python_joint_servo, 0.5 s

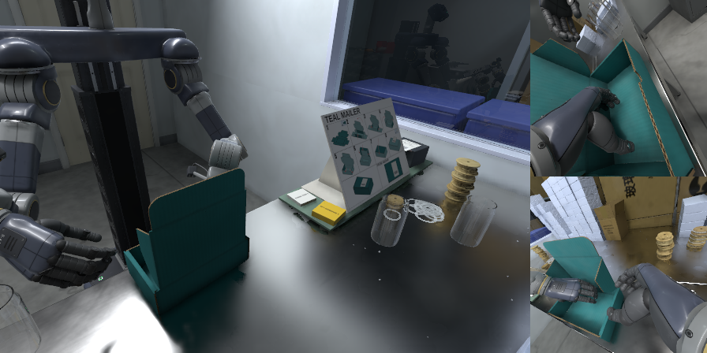R joints 39 41 -18 84 68 -90 14, 552 -219 911, -6 79 -61, 100 7 -1, 42, tips 15 18 124, 21 75 125, 4 75 125, -13 76 121, -28 78 109. L joints 10 47 -45 75 47 -72 -43, 563 -17 777, 22 6 -97, -26 97 0, 80, tips 15 1 124, 21 -94 125, 4 -94 125, -12 -95 121, -27 -96 107. Torso joints 465. Base. Camera 1018 -271 1275, -63 60 -49, 67 74 5
right.servo_j([0.683, 0.724, -0.317, 1.468, 1.186, -1.571, 0.252])
right.gripper.move(0.042)
right.move_thumb(0.015, 0.018, 0.124)
right.move_index(0.021, 0.075, 0.125)
right.move_middle(0.004, 0.075, 0.125)
right.move_ring(-0.013, 0.076, 0.121)
right.move_little(-0.028, 0.078, 0.109)
left.servo_j([0.174, 0.819, -0.792, 1.317, 0.828, -1.264, -0.743])
left.gripper.move(0.080)
left.move_thumb(0.015, 0.001, 0.124)
left.move_index(0.021, -0.094, 0.125)
left.move_middle(0.004, -0.094, 0.125)
left.move_ring(-0.012, -0.095, 0.121)
left.move_little(-0.027, -0.096, 0.107)
torso.move(0.465)
base.move(0.000, 0.000, 0.000)

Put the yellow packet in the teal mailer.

right.servo_j([0.683, 0.724, -0.317, 1.467, 1.186, -1.570, 0.251])
right.move_thumb(0.015, 0.017, 0.124)
right.move_index(0.021, 0.076, 0.125)
right.move_ring(-0.012, 0.075, 0.121)
right.move_little(-0.028, 0.079, 0.109)
left.servo_j([0.203, 0.801, -0.800, 1.689, 0.617, -1.488, -0.350])
left.gripper.move(0.086)
left.move_thumb(0.015, 0.004, 0.124)
left.move_index(0.021, -0.097, 0.125)
left.move_middle(0.004, -0.098, 0.125)
left.move_ring(-0.012, -0.099, 0.121)
left.move_little(-0.027, -0.098, 0.106)
